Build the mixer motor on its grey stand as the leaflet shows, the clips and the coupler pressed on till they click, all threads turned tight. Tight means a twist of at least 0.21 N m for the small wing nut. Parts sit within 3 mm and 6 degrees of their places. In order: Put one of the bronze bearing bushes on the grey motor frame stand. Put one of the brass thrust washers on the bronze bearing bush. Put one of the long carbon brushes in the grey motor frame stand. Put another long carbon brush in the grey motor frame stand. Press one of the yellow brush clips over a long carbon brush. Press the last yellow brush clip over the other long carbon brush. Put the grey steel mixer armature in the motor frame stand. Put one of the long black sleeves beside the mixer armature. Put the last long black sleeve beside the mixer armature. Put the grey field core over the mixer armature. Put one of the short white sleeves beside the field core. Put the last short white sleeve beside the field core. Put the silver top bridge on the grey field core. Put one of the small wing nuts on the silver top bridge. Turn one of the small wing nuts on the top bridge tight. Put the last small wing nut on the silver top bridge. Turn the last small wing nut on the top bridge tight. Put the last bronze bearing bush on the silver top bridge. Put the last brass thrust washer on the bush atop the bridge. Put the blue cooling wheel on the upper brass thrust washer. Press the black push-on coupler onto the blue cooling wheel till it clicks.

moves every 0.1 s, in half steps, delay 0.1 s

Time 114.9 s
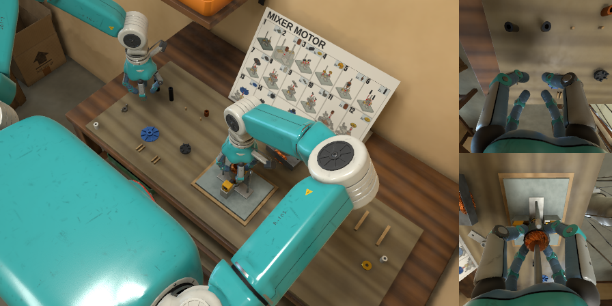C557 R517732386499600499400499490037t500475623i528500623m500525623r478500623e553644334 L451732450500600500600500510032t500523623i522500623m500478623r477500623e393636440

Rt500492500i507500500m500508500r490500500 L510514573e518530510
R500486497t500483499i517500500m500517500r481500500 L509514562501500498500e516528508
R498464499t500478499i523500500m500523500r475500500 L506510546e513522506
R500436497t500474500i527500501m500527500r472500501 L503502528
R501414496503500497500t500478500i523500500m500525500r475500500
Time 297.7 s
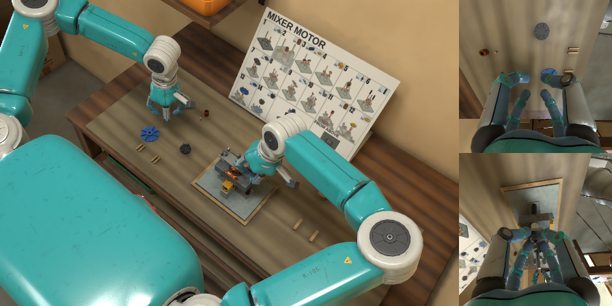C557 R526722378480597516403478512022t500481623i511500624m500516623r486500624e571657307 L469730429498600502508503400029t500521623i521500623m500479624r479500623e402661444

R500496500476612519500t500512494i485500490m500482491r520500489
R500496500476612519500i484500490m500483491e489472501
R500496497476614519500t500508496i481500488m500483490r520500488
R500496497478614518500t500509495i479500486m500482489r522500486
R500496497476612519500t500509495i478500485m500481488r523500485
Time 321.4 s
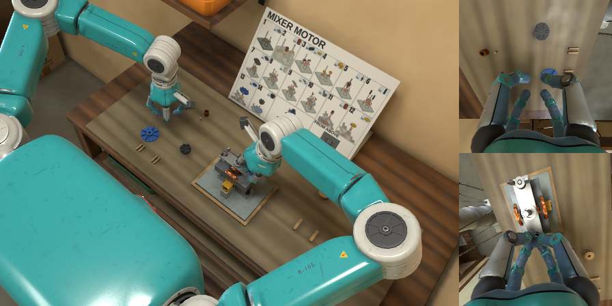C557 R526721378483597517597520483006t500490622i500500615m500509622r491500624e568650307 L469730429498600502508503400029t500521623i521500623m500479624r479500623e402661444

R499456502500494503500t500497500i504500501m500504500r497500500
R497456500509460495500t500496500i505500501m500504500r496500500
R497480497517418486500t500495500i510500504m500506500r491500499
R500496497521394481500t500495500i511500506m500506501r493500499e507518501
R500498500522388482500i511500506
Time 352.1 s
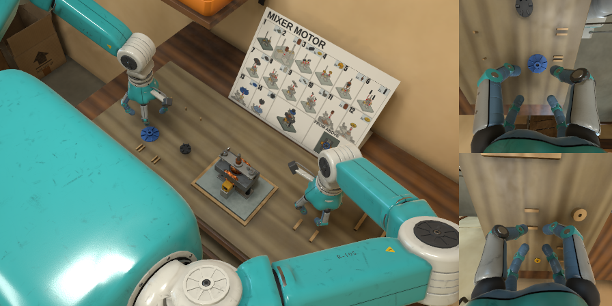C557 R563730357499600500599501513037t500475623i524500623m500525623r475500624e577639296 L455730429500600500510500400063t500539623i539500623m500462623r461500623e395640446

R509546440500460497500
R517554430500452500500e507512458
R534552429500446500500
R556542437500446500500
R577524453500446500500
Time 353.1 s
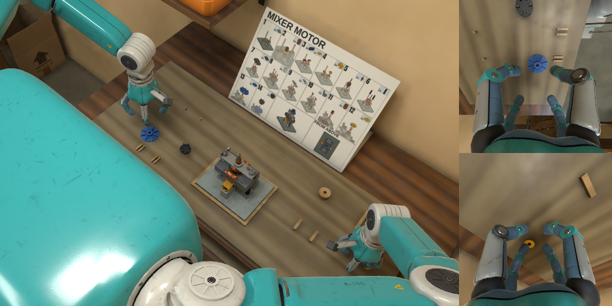C557 R591746334500600500554500584037t500475623i525500623m500525623r475500624e578644281 L455730429500600500510500400063t500539623i539500623m500462623r461500623e395640445

R524496494500484500500e500502506
Re500498506 L498498499
R498496499
hold
hold
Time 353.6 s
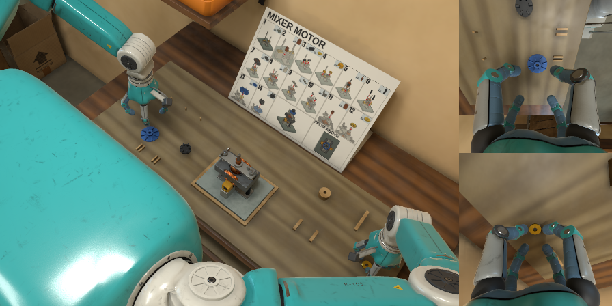C557 R598745332500600500541500591037t500475623i525500623m500525623r475500624e578645281 L455730429500600500510500400063t500539623i539500623m500462623r461500623e395640445

R498498499
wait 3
R501512498
R503528500
R503536500
R503532500
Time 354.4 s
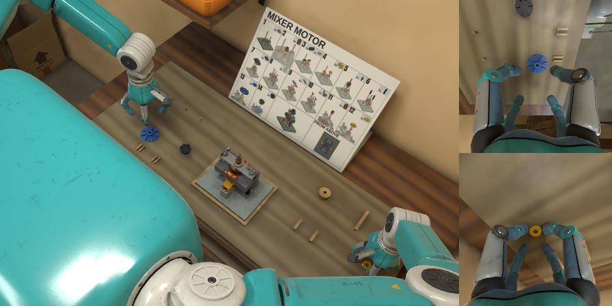C557 R599749332500600500542500591037t500475623i525500623m500525623r475500624e578647282 L455730429500600500510500400063t500539623i539500623m500462623r461500623e395640445

R500518500
hold
R498500499
Rr499500500
hold
R498498499
R498496499
Rt500501500
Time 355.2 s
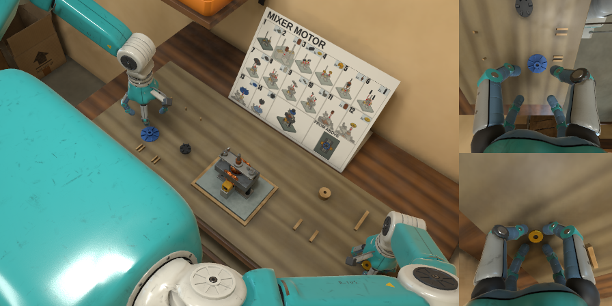C557 R599753332500600500542500591037t500475623i524500623m500525623r476500623e578651283 L455730429500600500510500400063t500539623i539500623m500462623r461500623e395640445

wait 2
Rt500499500
Rt500505500i495500500m500495500r505500500
hold
Rt500505500i495500500r505500500
Rt500505500i495500500m500495500r505500500
Rt500505500i495500500m500495500r505500500
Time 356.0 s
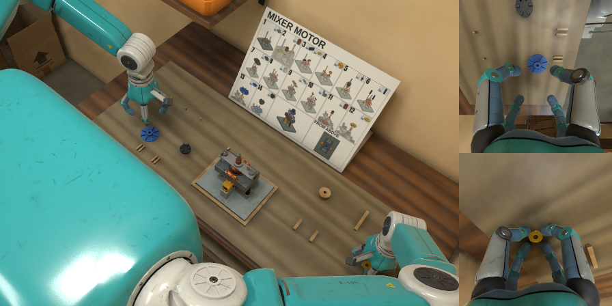C557 R599753332500600500542500591027t500480623i520500623m500521623r479500623e578650283 L455730429500600500510500400063t500539623i539500623m500462623r461500623e395640445

Rt500505500i495500500m500495500r505500500
Rt500505500i495500500m500495500r505500500
Rt500499500i500500499m500495500r505500500
Rm500495500r506500500
Rt500503499i497500499m500498499r502500499
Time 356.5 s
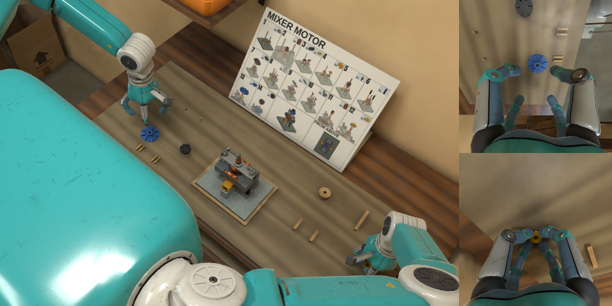C557 R599753332500600500542500591017t500485624i516500624m500515623r485500624e578650283 L455730429500600500510500400063t500539623i539500623m500462623r461500623e395640445

Rt500507497i491500497m500494496r507500496
Rt500509497i489500496m500492495r509500495
hold
R498500499t500505497i490500495m500492496r509500495
Rt500506497i488500495m500491496r510500495
Rt500507497i487500494m500489495r511500494
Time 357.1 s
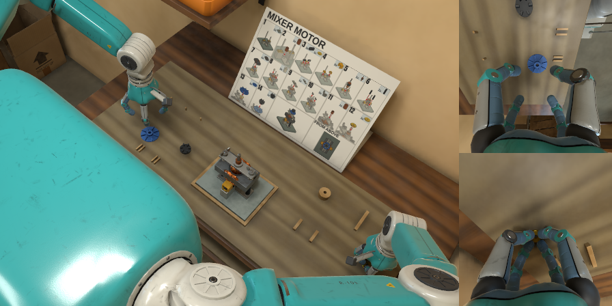C557 R599753332500600500542500591010t500489622i514500623m500512622r488500623e578650283 L455730429500600500510500400063t500539623i539500623m500462623r461500623e395640445

Rt500508496i486500493m500489494r512500493
R494490500500502500500
R488470505500504500500
R472450518501512498500
R445444534500520500500
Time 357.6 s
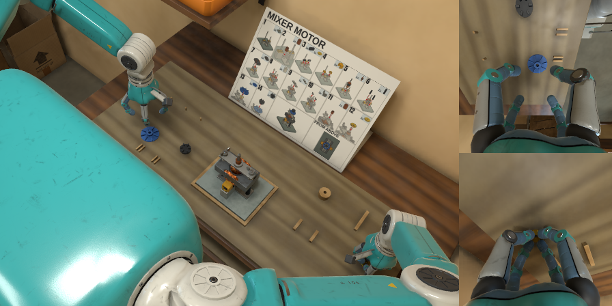C557 R598750333500600500543500590010t500489623i514500623m500512622r488500623e578648283 L455730429500600500510500400063t500539623i539500623m500462623r461500623e395640445

R426446544500526500500
R420448551500528500500e499462528
R422448549500528500500
R422446549500528500500
R420448548499530502500
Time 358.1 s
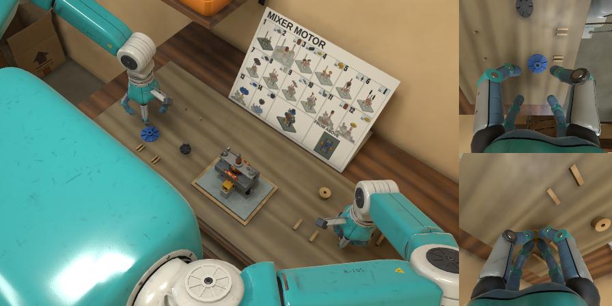C557 R580736345500600501562499578010t500489623i514500623m500512622r488500623e578638287 L455730429500600500510500400063t500539623i539500623m500462623r461500623e395640445

R422446549499530502500
R420446551500528500500
R420448548500528500500e488478548
R420448548500528500500e484474552
R419446549500528500500e481476557
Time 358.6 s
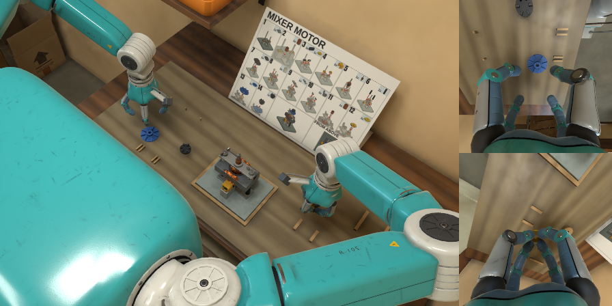C557 R559723358501600500580499559010t500489623i514500623m500512622r488500623e576632298 L455730429500600500510500400063t500539623i539500623m500462623r461500623e395640445

R420446548499530502500e478480557
R422446549502530501500e475478557
R422448549502528501500
R420446548500528500500
R420448548500528500500
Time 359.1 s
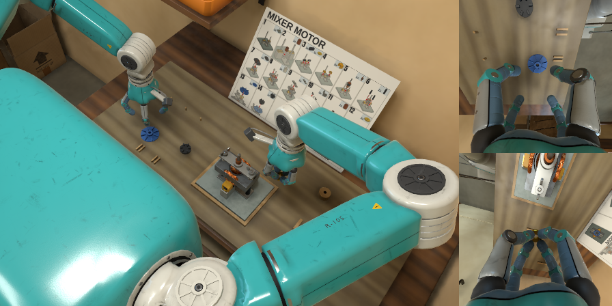C557 R538709372500600500593500536010t500489623i514500623m500512622r488500623e570626313 L455730429500600500510500400063t500539623i539500623m500462623r461500623e395640445

R419446549500528500500
R428470544500526500500
R442512535500522500500e460510553
R462540523502514501500e470520538
R484546510502506501500e485526521
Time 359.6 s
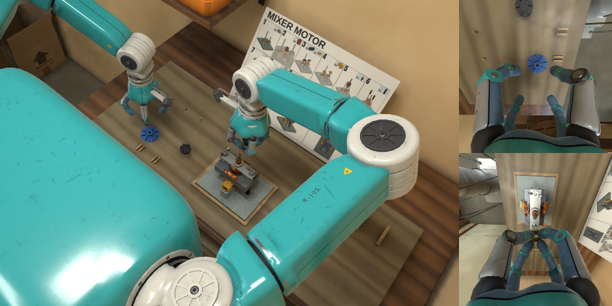C557 R519702384501600500599499512010t500489623i514500623m500512622r488500623e559624329 L455730429500600500510500400063t500539623i539500623m500462623r461500623e395640445

R496534502e495522509
R500514497e500514503
hold
hold
R498498499
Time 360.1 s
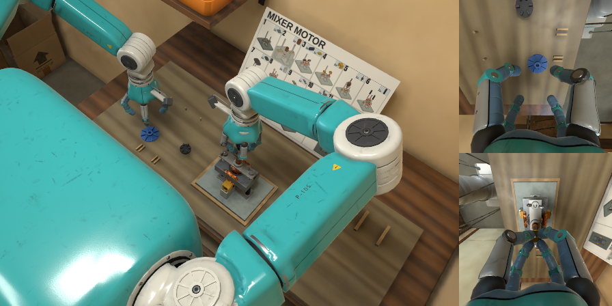C557 R517709385500600500600500510010t500489623i514500623m500512622r488500623e557628332 L455730429500600500510500400063t500539623i539500623m500462623r461500623e395640445

hold
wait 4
R501500496
R501502496
R501504496
R500506497
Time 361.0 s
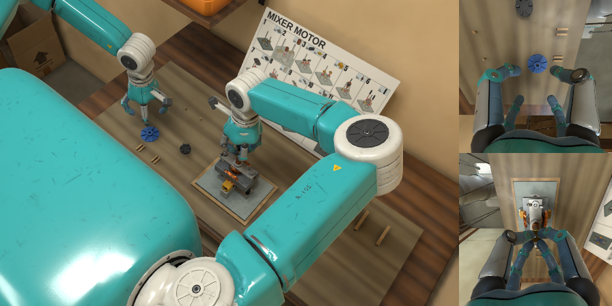C557 R517710385500600500600500510010t500489623i514500623m500512622r488500623e558628332 L455730429500600500510500400063t500539623i539500623m500462623r461500623e395640445

R497508497
R497508497
R498504499
hold
hold
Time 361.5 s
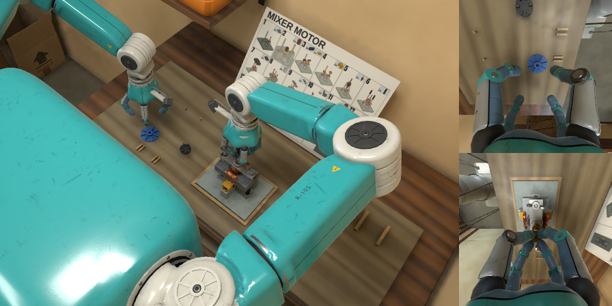C557 R517712385500600500600500510010t500489623i514500623m500512622r488500623e558630332 L455730429500600500510500400063t500539623i539500623m500462623r461500623e395640445

hold
R498514499
R498528499
R500524497
R501510498
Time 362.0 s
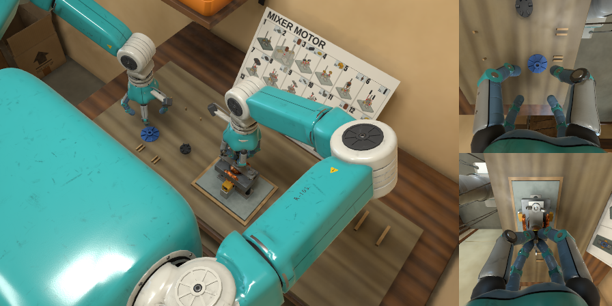C557 R517716385500600500600500510010t500489623i514500623m500512622r488500623e557632332 L455730429500600500510500400063t500539623i539500623m500462623r461500623e395640445

R498502499
hold
hold
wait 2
Ri487500493 L500528497
Rt500503497i492500495m500494496r507500495 L500558497498498499500
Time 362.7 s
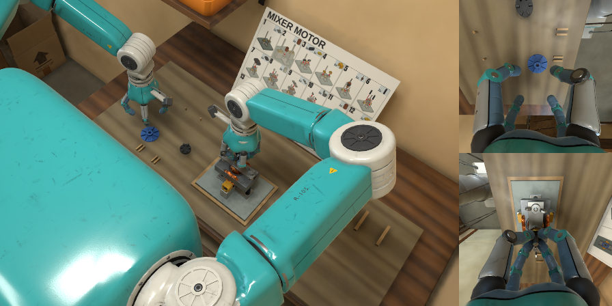C557 R517717385500600500600500510010t500489623i514500623m500512622r488500623e557633332 L455730429500600500510500400063t500539623i539500623m500462623r461500623e395640445

Rt500495500i501500499m500503499r498500499 L498572499
R498494499t500490501i507500500m500509501r491500501 L500566500
R500474497t500489502i509500501m500511502r490500502 L498542499
R504454495t500493501i508500501m500509502r491500501
R524454481m500504500r496500500
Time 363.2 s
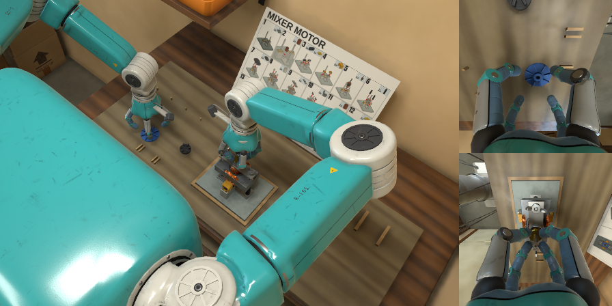C557 R517715385500600500600500510024t500480623i518500623m500518623r482500623e557632332 L455746429500600499510499401063t500539623i539500623m500462623r461500623e398651444

R548470465i501500500m500501500e532474459
R568500450e540488447
R575522446500498500500
R578534443
R578532445
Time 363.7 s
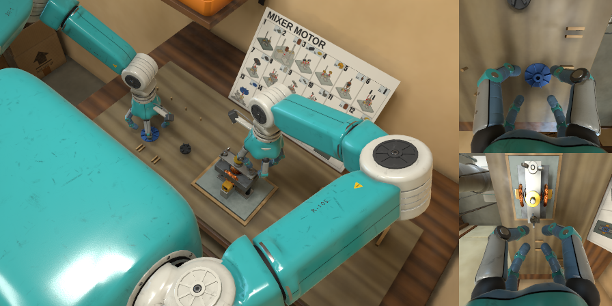C557 R531712376500600500599500510031t500478623i522500623m500522623r478500623e566628320 L455746428500600500510500401063t500539623i539500623m500462623r461500623e398651444

R576534444498498499500
R579534444e527506437
R578532445
R578532445500498500500
R576532444
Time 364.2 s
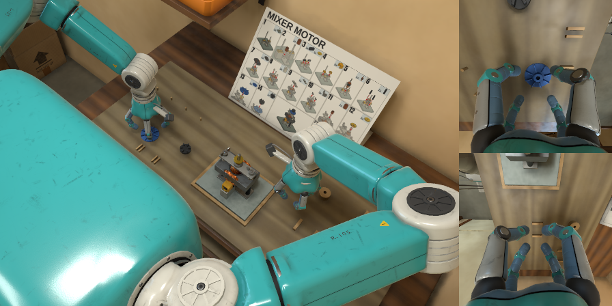C557 R552721361500600500599500512031t500478623i522500623m500522623r478500623e575631303 L455746428500600500510500401063t500539623i539500623m500462623r461500623e398651444

R575532446
R560526457
R540516471e505502473
R519506484e502498488 L498498499
Re500498500
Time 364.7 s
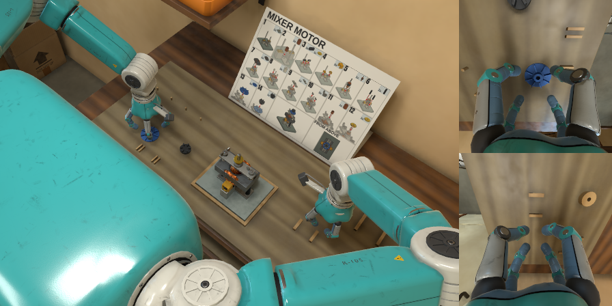C557 R569729349500600500599500513031t500478623i522500623m500522623r478500623e578634290 L455746428500600500510500401063t500539623i539500623m500462623r461500623e398651444

hold
hold
hold
hold
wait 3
L497510497500476500500
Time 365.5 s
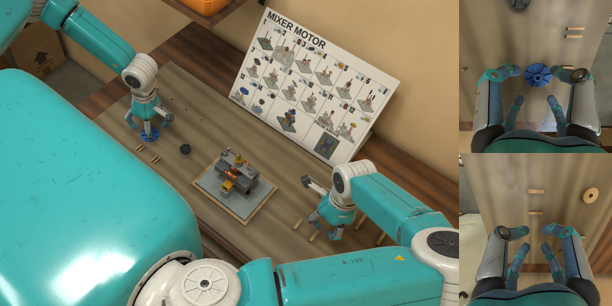C557 R570730348500600500599500513031t500478623i522500623m500522623r478500623e578634290 L455746428500600500510500401063t500539623i539500623m500462623r461500623e398651444

L494524495500456500500
L494534495500460500500
L497534495501476498500
L498522496501488498500
hold
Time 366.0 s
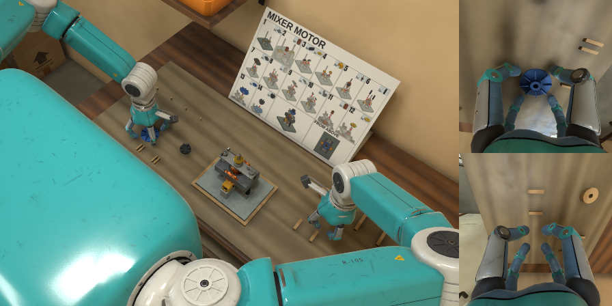C557 R570730348500600500599500513031t500478623i522500623m500522623r478500623e578634290 L454753427501600500536500407063t500539623i539500623m500462623r461500623e398657443

hold
R500498500
L498500499r500500501
L498498499
L498496499m500499500
hold
L498498499500500500500
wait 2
Lt500495500i495500500m500505500r505500500
hold
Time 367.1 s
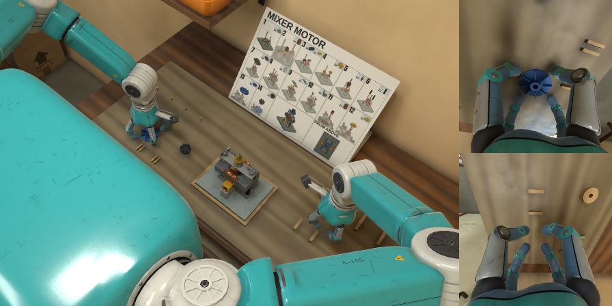C557 R570730348500600500599500513031t500478623i522500623m500522623r478500623e578634290 L454753428500600500537500407064t500539623i539500623m500461623r462500623e398657443

Lt500495500r505500500
Lt500495500i495500500m500504500r505500500
Lt500495500i495500500m500504500r505500500
Lt500495500i495500500m500504500r506500500
Lt500500499i495500500m500499500
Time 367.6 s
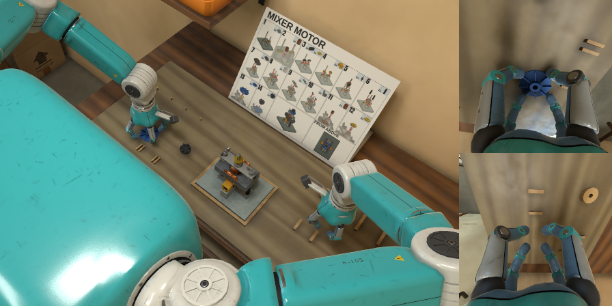C557 R570730348500600500599500513031t500478623i522500623m500522623r478500623e578634290 L454753427500600500537500407051t500531623i532500623m500467623r465500624e398657443

L500498500t500501500i501500500r506500500
Lt500496499i496500499m500504499r505500499
Lt500490498i488500496m500513497r513500496
Lt500485496i480500493m500520494r520500493
Lt500486495i480500492m500521493r520500492
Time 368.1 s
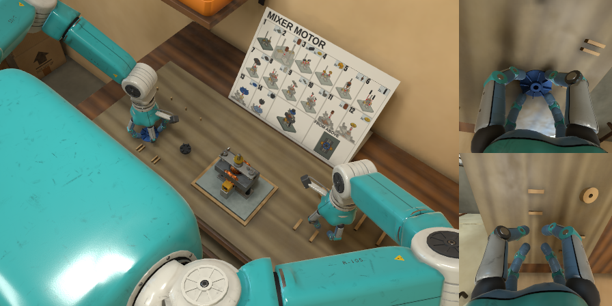C557 R570730348500600500599500513031t500478623i522500623m500522623r478500623e578634290 L454753428500600500537500407041t500526622i527500622m500471622r472500622e398657443

Li482500493m500517494r518500493
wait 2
L500476497
L505452494500502500500
L530438481500504500500e522466505
L552436463500508500500e548468502
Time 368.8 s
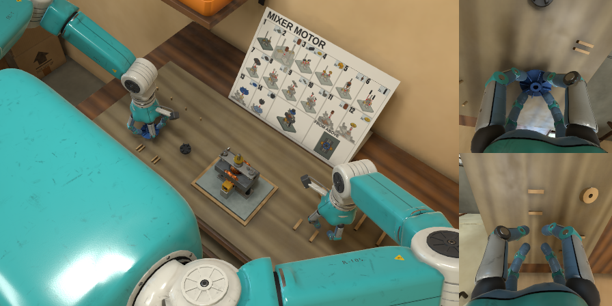C557 R570730348500600500599500513031t500478623i522500623m500522623r478500623e578634290 L456747427500600500537500407039t500525622i527500622m500472622r472500622e397654444

L569440453500510500500e561478496
L571444450500510500500
L572444449500508500500
L572444449500508500500
L572446449500510500500
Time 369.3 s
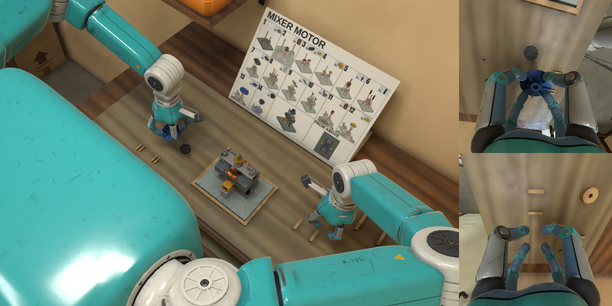C557 R570730348500600500599500513031t500478623i522500623m500522623r478500623e578633290 L474732415500600500529500404039t500525622i527500622m500472622r472500622e413648442

L572446449500510500500
L571444450500510500500
L571444450500510500500
L572446449500510500500
L571446450500508500500
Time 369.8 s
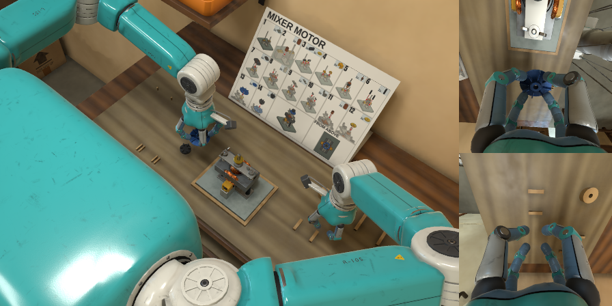C557 R570730348500600500599500513031t500478623i522500623m500522623r478500623e578633290 L494718402500600500520500402039t500525622i527500622m500472622r472500622e432643435

L571446450500508500500
L570448449500510500500
L570458449500510497500
L563474454501508498500
L539504473500504500500
